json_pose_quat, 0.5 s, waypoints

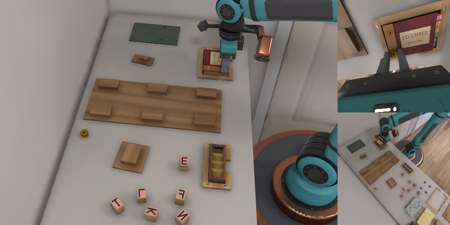R 304 -304 38, 0 0 -100, -39 -92 0, 21. Camera 795 606 906, -22 -64 -73, -95 30 2
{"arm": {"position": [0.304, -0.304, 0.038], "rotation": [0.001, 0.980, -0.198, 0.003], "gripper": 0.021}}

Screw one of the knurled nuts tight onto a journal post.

{"arm": {"position": [0.304, -0.305, 0.039], "rotation": [0.001, 0.980, -0.200, 0.002], "gripper": 0.067}}
